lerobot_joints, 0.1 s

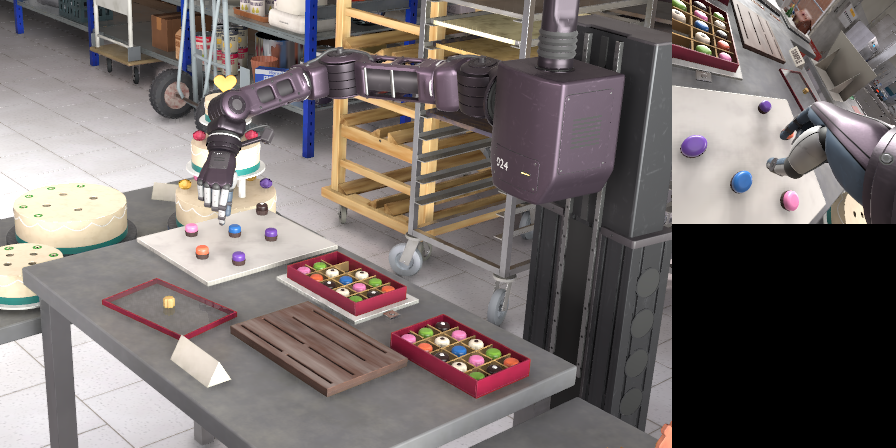R joints 80 69 -88 79 117 -56 -51, 519 -340 68, 0 1 -100, 63 78 1, 19, tips 13 18 104, 13 61 105, 5 36 62, -8 34 55, -18 33 50. Torso joints 644. Base. Camera 1372 1408 828, -49 -79 -37, -85 52 3
{"j1.pos": 80.3, "j2.pos": 68.7, "j3.pos": -88.0, "j4.pos": 78.7, "j5.pos": 116.6, "j6.pos": -56.0, "j7.pos": -51.4, "grip.pos": 23, "thumb_x.pos": 12.6, "thumb_y.pos": 17.5, "thumb_z.pos": 104.4, "index_x.pos": 12.8, "index_y.pos": 60.9, "index_z.pos": 105.4, "middle_x.pos": 5.4, "middle_y.pos": 36.4, "middle_z.pos": 62.4, "ring_x.pos": -8.2, "ring_y.pos": 34.0, "ring_z.pos": 55.1, "little_x.pos": -17.6, "little_y.pos": 32.7, "little_z.pos": 49.7, "t1.pos": 643.9, "forward.pos": 0.0, "left.pos": 0.0, "turn_left.pos": 0.0}

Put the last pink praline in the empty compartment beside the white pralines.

{"j1.pos": 79.7, "j2.pos": 64.7, "j3.pos": -86.0, "j4.pos": 64.7, "j5.pos": 119.0, "j6.pos": -60.7, "j7.pos": -58.0, "grip.pos": 23, "thumb_x.pos": 12.7, "thumb_y.pos": 17.2, "thumb_z.pos": 104.4, "index_x.pos": 12.8, "index_y.pos": 61.0, "index_z.pos": 105.3, "middle_x.pos": 5.3, "middle_y.pos": 36.4, "middle_z.pos": 62.2, "ring_x.pos": -8.3, "ring_y.pos": 34.1, "ring_z.pos": 54.6, "little_x.pos": -17.8, "little_y.pos": 33.2, "little_z.pos": 49.2, "t1.pos": 643.9, "forward.pos": 0.0, "left.pos": 0.0, "turn_left.pos": 0.0}
